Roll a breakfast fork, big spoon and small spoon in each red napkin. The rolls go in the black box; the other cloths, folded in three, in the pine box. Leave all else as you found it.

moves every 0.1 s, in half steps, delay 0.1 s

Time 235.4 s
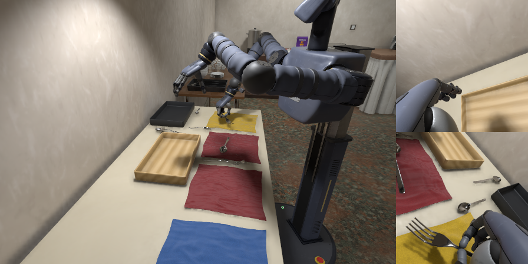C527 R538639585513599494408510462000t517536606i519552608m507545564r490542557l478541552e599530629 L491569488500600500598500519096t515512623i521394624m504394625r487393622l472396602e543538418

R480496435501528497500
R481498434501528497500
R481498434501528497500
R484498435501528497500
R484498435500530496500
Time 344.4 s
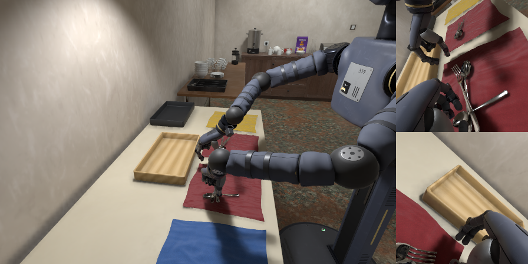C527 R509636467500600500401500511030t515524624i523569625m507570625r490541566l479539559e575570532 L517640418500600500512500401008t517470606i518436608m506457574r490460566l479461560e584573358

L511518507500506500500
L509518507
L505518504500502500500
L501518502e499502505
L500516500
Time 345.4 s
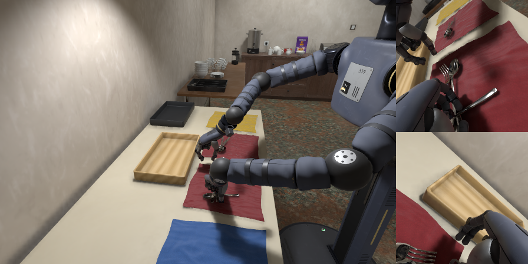C527 R509636467500600500401500511030t515524624i523569625m507570625r490541566l479539559e575570532 L519649420500600500507500400008t517470606i518436608m506457574r490460566l479461560e584577361

hold
hold
hold
hold
Lt500496500i500504500
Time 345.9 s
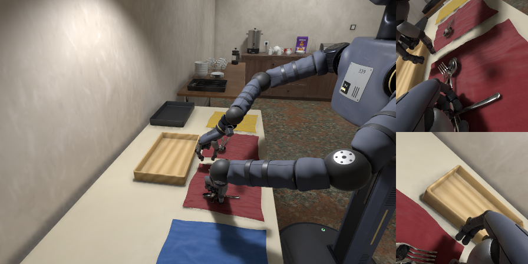C527 R509636467500600500401500511030t515524624i523569625m507570625r490541566l479539559e575570532 L519650420500600500507500400008t517470606i518436608m506457574r490460566l479461560e584577362

Li500505500
Lt500496500
Li500505500
Lt500498500i500505500
Li501505500
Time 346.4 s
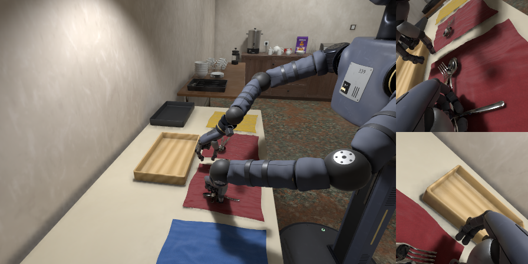C527 R509636467500600500401500511030t515524624i523569625m507570625r490541566l479539559e575570532 L519650420500600500507500400001t517465606i518442608m506457574r490460566l479461560e584577362

Lt500498500i501505499
Lt500497500i501505499
Li500504500
Lt500497500i499500500
Lt500499499i500501499
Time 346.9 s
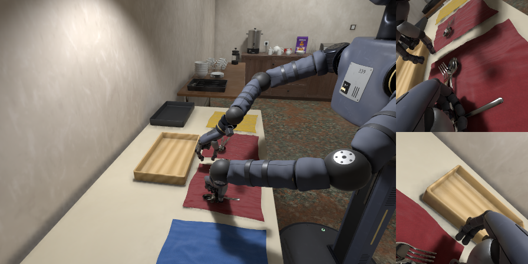C527 R509636467500600500401500511030t515524624i523569625m507570625r490541566l479539559e575570532 L519650420500600500507500400000t517463607i519447608m506457574r490460566l479461560e584577362

Lt501498497i501504497m500500497r500500497l501500497
Lt501498498
Lt501496498i501505498m500500497r500500497
Lm500500497r500500497l500500498
Lm500500497r500500497l500500498
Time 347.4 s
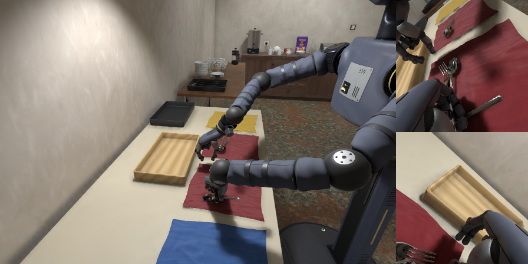C527 R509636467500600500401500511030t515524624i523569625m507570625r490541566l479539559e575570532 L519650420500600500507500400000t518464606i519448607m506457571r490460563l479461557e584577362

Lm500500497r500500497l500500498
Lm500500497r500500497l500499498
hold
Lm500500497r500499498l500499498
hold
L502496499
L502492499m500499499r499498499l500499499
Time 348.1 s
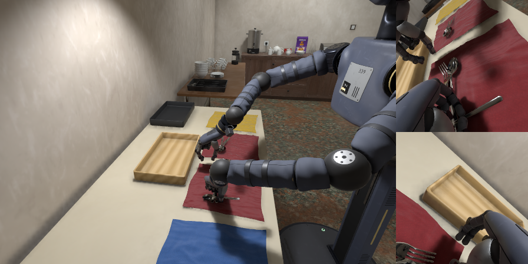C527 R509636467500600500401500511030t515524624i523569625m507570625r490541566l479539559e575570532 L519650420500600500507500400000t518464607i519448608m506456565r490459558l478460553e584577362

L500488500
L500486500
L500486500
L500486500
L500486500
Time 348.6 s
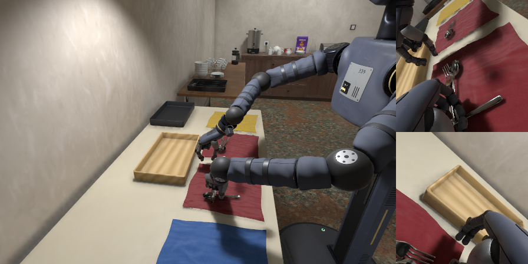C527 R509636467500600500401500511030t515524624i523569625m507570625r490541566l479539559e575570532 L520648420500600500507500400000t518464607i519448608m506455564r490458557l478459552e584576360

L500486500
L500486500
L500490500
L500494500
hold
